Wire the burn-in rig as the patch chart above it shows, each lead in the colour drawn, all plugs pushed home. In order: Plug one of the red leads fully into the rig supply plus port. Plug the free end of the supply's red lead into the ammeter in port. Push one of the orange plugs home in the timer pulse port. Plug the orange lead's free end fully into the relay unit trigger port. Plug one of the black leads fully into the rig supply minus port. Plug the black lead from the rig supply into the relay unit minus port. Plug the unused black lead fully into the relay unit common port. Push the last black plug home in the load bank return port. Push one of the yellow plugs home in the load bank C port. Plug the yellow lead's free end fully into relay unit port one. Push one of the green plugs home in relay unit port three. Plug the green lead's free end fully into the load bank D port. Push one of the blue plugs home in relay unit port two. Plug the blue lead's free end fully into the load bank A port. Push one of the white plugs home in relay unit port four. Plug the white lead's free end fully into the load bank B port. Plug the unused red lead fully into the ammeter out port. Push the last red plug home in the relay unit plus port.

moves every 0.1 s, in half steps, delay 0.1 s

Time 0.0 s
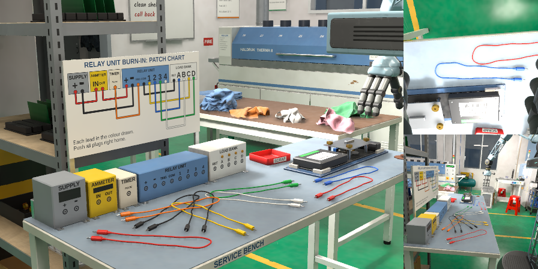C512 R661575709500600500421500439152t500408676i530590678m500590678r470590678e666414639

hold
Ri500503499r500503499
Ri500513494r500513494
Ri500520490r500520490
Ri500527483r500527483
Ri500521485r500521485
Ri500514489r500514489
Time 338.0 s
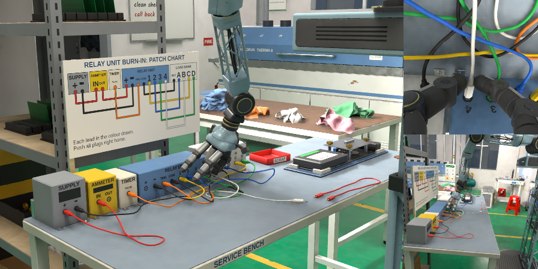C512 R510628698466592518435491424006t500484675i530623659m500513677r470622659e522461636

Rt500523488i500492506m500465480r500492506
Ri500492506r500492506
Rt500517492i500492506m500472485r500492505
R500498500t500512496i500492505m500479491r500492505
R497498501t500510496i500492505m500482492r500492505
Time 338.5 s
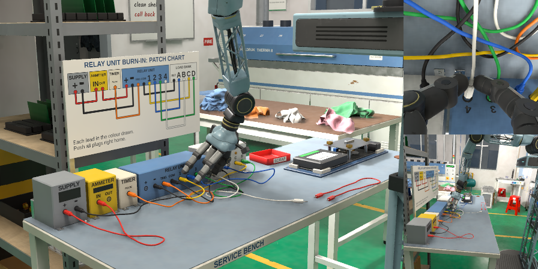C512 R510628698466592518435491424005t500485675i530611668m500513677r470609668e522461636

R495498502i500493504r500492505
R493498506i500493504m500482492r500492504
R492498509t500514494m500478490r500492504
R490498513t500516493i500496502m500474487r500494503
R489498515t500519492i500497501m500470485
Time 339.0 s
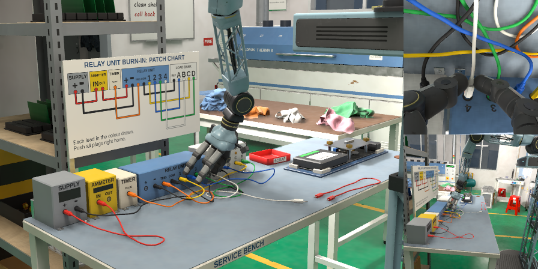C512 R509628698467593518435491424005t500484675i530600674m500513677r470597675e522461636

R487498514t500521490m500467482
Rt500523488i500497501m500463479
Rt500524487i500497501m500462477
Rt500524488
hold
hold
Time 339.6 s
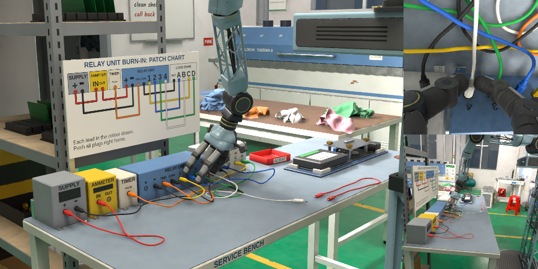C512 R509628699467593518435491424005t500485674i530595676m500513677r470595676e523461637

R493494510
R493492512
hold
hold
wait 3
R494490513
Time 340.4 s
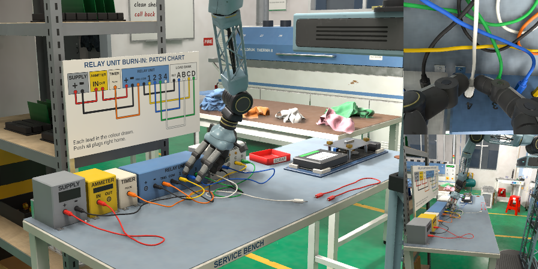C512 R509628699467593517435491424005t500486674i530595676m500513677r470595676e523460637

R495488515
hold
R496490514
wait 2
R500490509t500512495m500479491
R505490504t500499500m500499500
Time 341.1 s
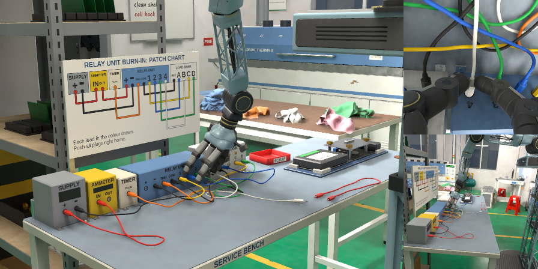C512 R509628700467593517436491424005t500486674i530595676m500514677r470595676e523460637

R505492502m500500499
Rt500499500m500500499
Rt500498500
R502500501t500498500m500501500
R503496499m500501500
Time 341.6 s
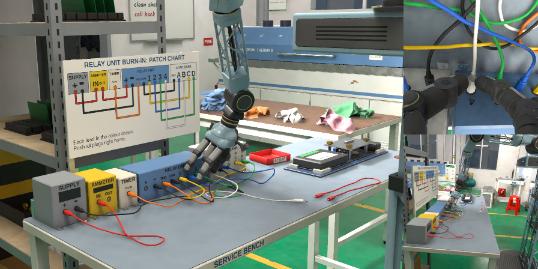C512 R510626700466592518435491424007t500485674i530595676m500515678r470595676e523459637

R503490497
R506478492i500502499r500502499
R513466486t500498501i500515492m500501500r500515492
R524452471i500517491r500517491
R536446457t500497501i500516490r500516490
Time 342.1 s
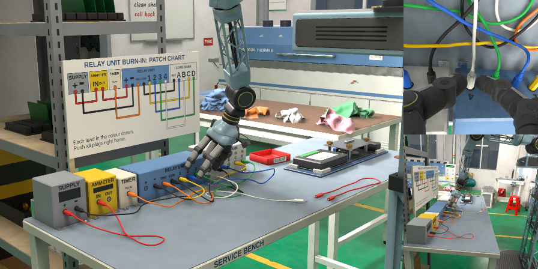C512 R511622699466592518435491424010t500483675i530599674m500516678r470599674e523455636

R541440446i500515489r500514490e486440468
R545442443i500513490r500512490
R536454453r500509492
R524470469r500505495
R512486488i500502498
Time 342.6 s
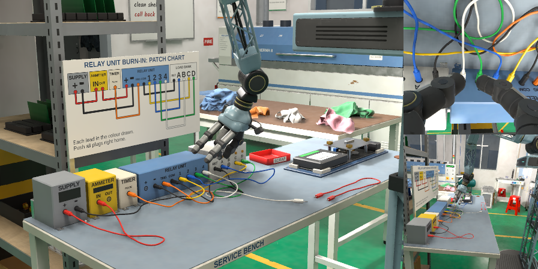C512 R521609686466592519435491424013t500481675i530623659m500517678r470621659e520441629

Ri500501499r500502499
hold
hold
Rt500496502m500504502
Rt500480507m500522506
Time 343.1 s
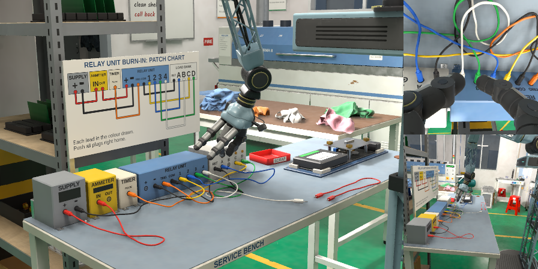C512 R522607685466592518435491424013t500481675i530624657m500517678r470625656e520439628

Rt500453507m500546506
Rt500440501m500557500
Rt500448495m500552494
hold
Rt500482494
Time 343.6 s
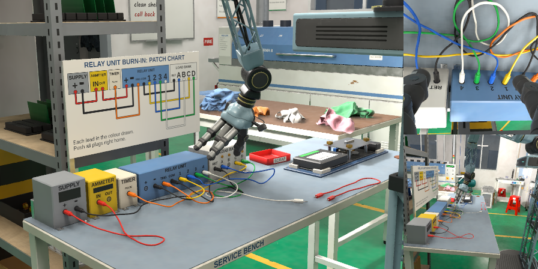C512 R522607685466592518435491424127t500425682i530624657m500576682r470625657e520439628

Rt500489496
hold
R507496494500504500500t500501499m500497500
R518490488500510500500t500507500m500493500
R533492480500528500500t500510500m500490500
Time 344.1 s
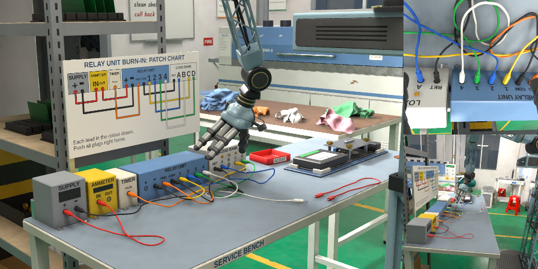C512 R522607684467592518435491425152t500408676i530624657m500590678r470625657e520439628

R548502471500550500500t500510500m500490500
R552516466498566499500t500510499m500490499
R549520467498572499500t500508499m500490499
R545520472498574499500t500507500m500490500
R543518473498572499500t500506500m500490500
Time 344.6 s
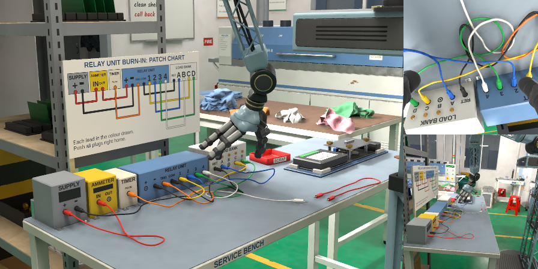C512 R533608678477593530409490460126t500423676i530624657m500573678r470625657e517438624

R540518474498572499500t500507500m500489500
R536518477498572499500t500508500m500489500
R535518476498572499500t500508500m500489500
R536518479497572501500t500508500m500489500
R536518479499572502500t500508500m500488498
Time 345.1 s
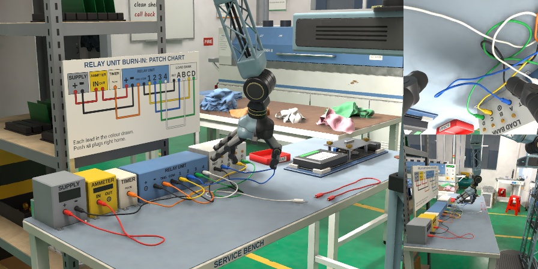C512 R544613672498593536403489522101t500433676i530624657m500557678r470625657e514440620

R536518479499572502500t500509500m500488493
R534518478499572502500t500509500m500489488
R536518479497572501500t500510500m500490485
R538520478497572501500t500509500m500491489
R539520476499572502500t500509496m500490494
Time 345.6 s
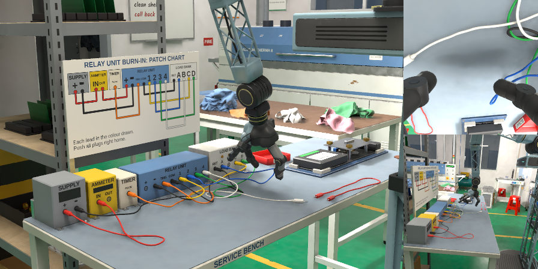C512 R553617666518594530436488576069t500445676i530624657m500537666r470625657e514443621

R540520474500572500500t500510490m500490498
R543520473500572500500t500511486m500495500
R547522473499570502500t500510485m500496500
R553526469499566502500t500510490
R552526471500552500500t500508495m500498500
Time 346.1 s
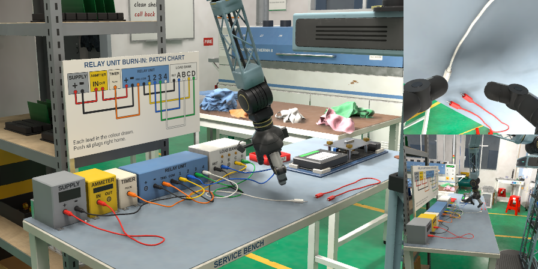C512 R564623659530594514495487599041t500462663i530624657m500526660r470625657e516448626

R540520474498530499500t500507499
R522512484500512500500t500506501m500497500
Rt500506501
Rt500505500
Rt500504500
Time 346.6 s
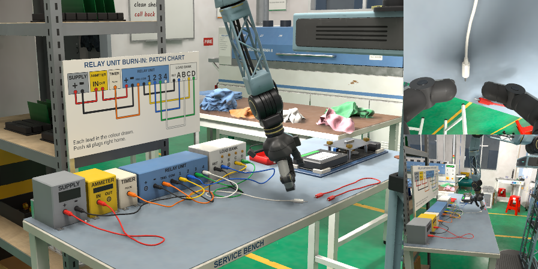C512 R573627654533594506520487597027t500472658i530624657m500523660r470625657e521452633

Rt500501499i500499501m500496498r500499501
R502500501t500499500i500501500m500499500r500499500
Rt500500499m500499500
Rt500502500m500502501r500502498
Rt500502500r500503497
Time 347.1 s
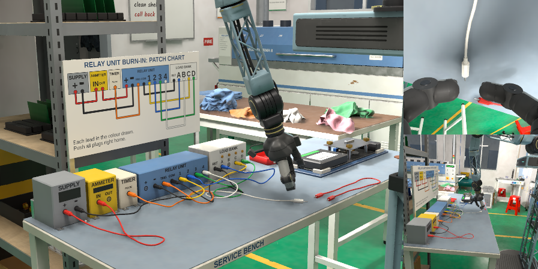C512 R573627654533594506520487597022t500475657i530625657m500520660r470620661e521452633

Rr500503497
Rr500505496
R500502500r500505496
R503514499
R503528499t500501500m500498500
R504542500m500498499
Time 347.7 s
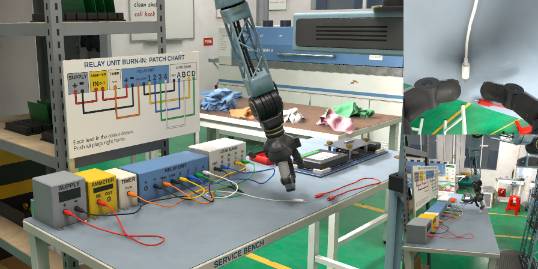C512 R573629654533594506520487597022t500476658i530624658m500522660r470624657e521453633

R502548501t500505498i500498501m500492496r500497502
R503546499t500502500i500501499m500498500r500499500
R501536498t500503499i500501499m500496499r500499501
R500524500t500499501i500504496m500502502r500502498
R500516500t500500501i500504496
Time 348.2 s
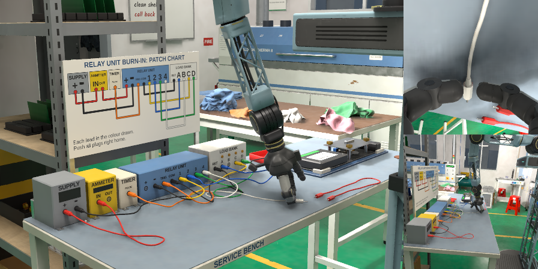C512 R574639654533594506520487597014t500479657i530621660m500516658r470624658e521463635

Ri500505496r500501499
hold
Ri500503497
hold
hold
Rt500499502
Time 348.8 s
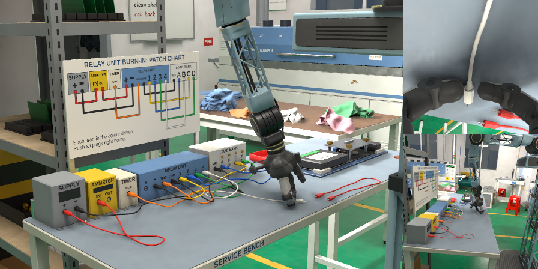C512 R574641654533594505520487597015t500480657i530625657m500518660r470625657e521465636

R499502502t500501501m500499500
Rt500504501m500496501
hold
R499502502t500504501m500495500
Rt500503501m500494500
Rt500503501m500495500
Rt500500499m500497498
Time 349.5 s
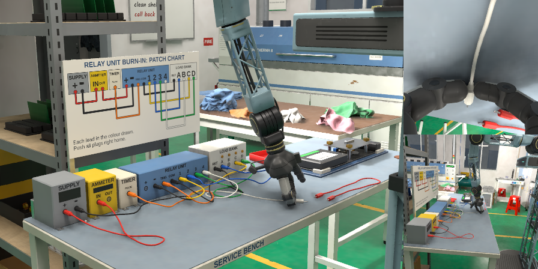C512 R574641654532594505520487597005t500484657i530625657m500513660r470625657e521465636

Rt500501498i500496503m500495496r500496503
Rt500503498i500494505m500494496r500495505
Ri500494505m500493497r500495504
R500498500t500504499i500495504r500494505
R500492500t500505498i500494505m500492496r500495504
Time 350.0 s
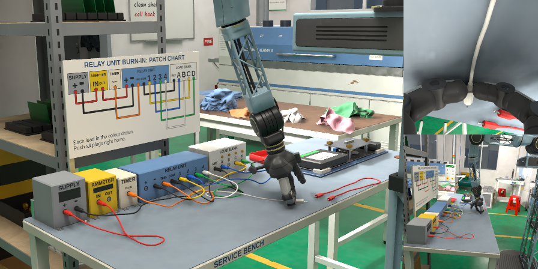C512 R574641654533594506520487597005t500484657i530620661m500512660r470621660e521465636

R500484500i500493505m500491496r500493505
R499472502507500499500t500506497i500492505m500491495r500492505
R500464500512500497500i500492505r500492505
R499464497515500496500t500507496i500492505m500490494r500492505
R500466500512500497500i500492505m500489494r500492505
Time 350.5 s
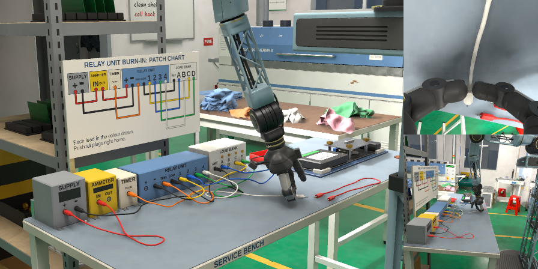C512 R574636654533594509520483597004t500484658i530609668m500512660r470610668e519461633

R502478501t500508495i500492505m500488493r500492505
R502488501t500508496i500493504r500492504
R500496500t500506496i500494503m500491495r500493503
Rr500495502
Ri500497501r500497502
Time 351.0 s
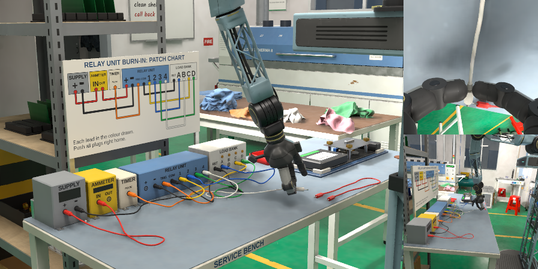C512 R574631654534593514520478595004t500484658i530598675m500512660r470598675e516458628

Ri500498501r500498501
hold
R500490500
R503472499500498500500
R500448509500482500500
